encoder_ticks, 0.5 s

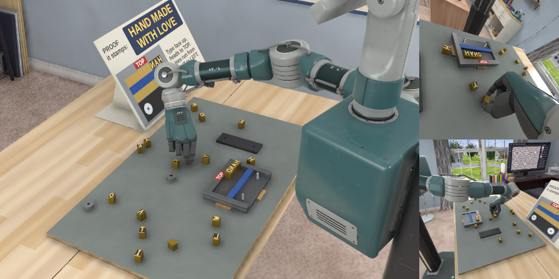R joints 82 14 -99 49 -56 95 62, 561 -31 35, 0 -1 -100, -88 48 0, 5, tips 15 33 124, 15 61 125, 6 43 69, -10 40 61, -21 40 55. Torso joints 750. Camera -283 707 885, 59 -57 -58, -70 -72 0
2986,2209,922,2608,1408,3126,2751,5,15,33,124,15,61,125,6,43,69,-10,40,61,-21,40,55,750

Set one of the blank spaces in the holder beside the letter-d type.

3043,2254,930,2767,1406,3178,2745,0,16,40,122,16,55,123,6,44,64,-10,41,58,-21,41,52,750
